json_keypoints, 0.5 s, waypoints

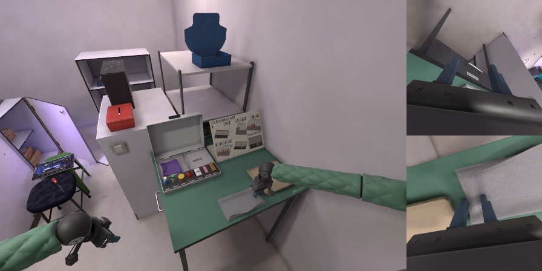R 624 -421 13, 0 4 -100, -21 98 4, 27. L 486 302 141, 28 -12 -95, 67 73 11, 60. Base. Head -10 37. Camera 145 -16 854, 78 -14 -61, -17 -98 0
{"right": {"points": [624.3, -426.4, 132.9, 629.0, -444.1, 12.0, 619.1, -398.4, 14.0]}, "left": {"points": [452.3, 316.6, 255.3, 513.3, 331.7, 145.5, 459.4, 273.0, 136.7]}, "base": [0.0, 0.0, 0.000], "head": [-0.174, 0.645]}

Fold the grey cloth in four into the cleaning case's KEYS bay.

{"right": {"points": [622.0, -418.6, 130.4, 625.3, -430.2, 9.7, 617.9, -395.9, 11.3]}, "left": {"points": [452.4, 317.3, 255.1, 513.4, 332.2, 145.3, 459.5, 273.5, 136.6]}, "base": [-0.1, 0.0, 0.000]}
